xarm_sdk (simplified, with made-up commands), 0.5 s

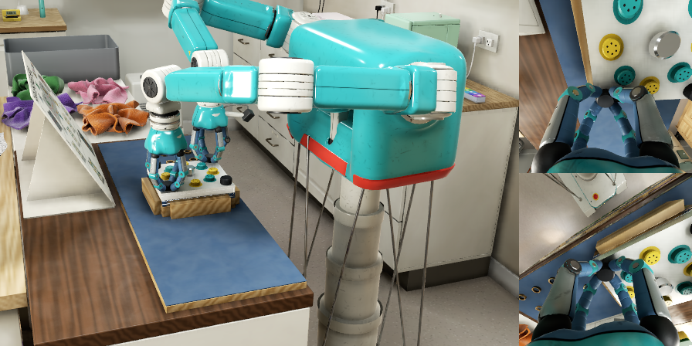R 364 -81 84, 0 0 -100, 98 22 0, 17, tips 0 -15 122, 15 0 121, 0 16 122, -16 0 121. L 500 38 85, -1 -1 -100, -79 -61 1, 18, tips 0 16 122, 16 0 122, 0 -15 122, -16 0 122. Base. Camera 847 1300 656, -37 -84 -39, -92 39 3
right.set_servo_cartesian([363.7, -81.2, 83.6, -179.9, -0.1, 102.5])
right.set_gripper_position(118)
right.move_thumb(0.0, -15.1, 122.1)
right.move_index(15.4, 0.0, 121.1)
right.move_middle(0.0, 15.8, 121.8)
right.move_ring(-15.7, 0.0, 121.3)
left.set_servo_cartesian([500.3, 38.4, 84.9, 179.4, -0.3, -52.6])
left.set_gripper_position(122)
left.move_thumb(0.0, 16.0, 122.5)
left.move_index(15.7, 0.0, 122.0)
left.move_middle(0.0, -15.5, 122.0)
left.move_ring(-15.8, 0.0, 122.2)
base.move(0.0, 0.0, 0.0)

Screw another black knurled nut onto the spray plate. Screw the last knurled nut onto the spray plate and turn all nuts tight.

right.set_servo_cartesian([364.0, -82.1, 82.1, -180.1, 0.3, 53.0])
right.set_gripper_position(18)
right.move_thumb(0.0, 2.8, 112.0)
right.move_index(-6.6, -1.0, 108.1)
right.move_middle(0.0, -8.2, 106.8)
right.move_ring(7.1, -1.0, 107.4)
left.set_servo_cartesian([502.9, 39.9, 85.6, 179.9, -0.2, -115.9])
left.set_gripper_position(21)
left.move_thumb(0.0, 5.0, 116.5)
left.move_index(-0.3, 0.0, 114.0)
left.move_middle(0.0, -0.6, 114.2)
left.move_ring(-0.5, 0.0, 114.2)
base.move(0.1, 0.0, 0.0)
